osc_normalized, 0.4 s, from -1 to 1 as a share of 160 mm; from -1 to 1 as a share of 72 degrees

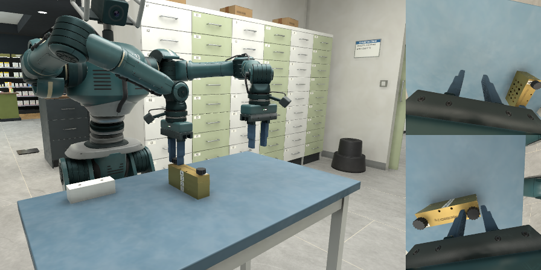R 355 74 79, 0 -1 -100, -100 -1 0, 35. L 503 277 130, 0 0 -100, -7 -100 0, 40. Base. Camera 1056 -373 320, -77 61 -19, 62 79 0

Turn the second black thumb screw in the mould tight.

[-0.002, 0.001, 0.001, 0.001, 0.005, 0.636, 0.37, 0.000, 0.000, 0.000, 0.000, 0.000, 0.000, 0.28, 0.000, 0.000, 0.000]
